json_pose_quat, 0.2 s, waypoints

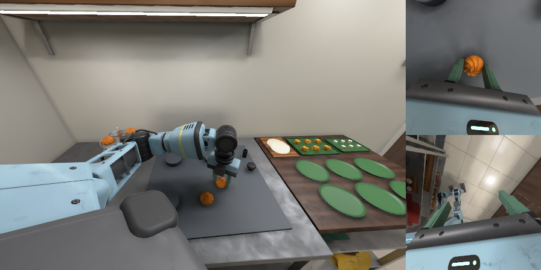R 314 -386 1153, 0 0 -100, 0 -100 0, 110. L 481 296 864, 0 1 -100, 38 -93 0, 41. Base. Head 49 32. Camera 181 68 1312, 56 64 -52, 75 -66 0
{"right": {"position": [0.314, -0.386, 1.153], "rotation": [0.000, 1.000, 0.000, 0.000], "gripper": 0.110}, "left": {"position": [0.481, 0.296, 0.864], "rotation": [0.003, -0.981, -0.193, -0.002], "gripper": 0.041}, "base": [0.000, 0.000, 0.000], "head": [0.851, 0.551]}

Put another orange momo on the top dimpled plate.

{"left": {"position": [0.481, 0.296, 0.876], "gripper": 0.040}}
